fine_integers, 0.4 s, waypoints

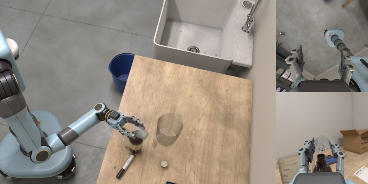R 421 -573 1095, 31 -87 39, -94 -35 -3, 46. L 268 331 1287, 0 0 -100, 0 -100 0, 104. Camera 80 -999 2307, 31 41 -85, 85 -53 5
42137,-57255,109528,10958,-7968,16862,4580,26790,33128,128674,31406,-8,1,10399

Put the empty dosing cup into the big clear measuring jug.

42203,-57156,109519,10699,-7717,16975,4134,26787,33126,128676,31404,-11,1,10400
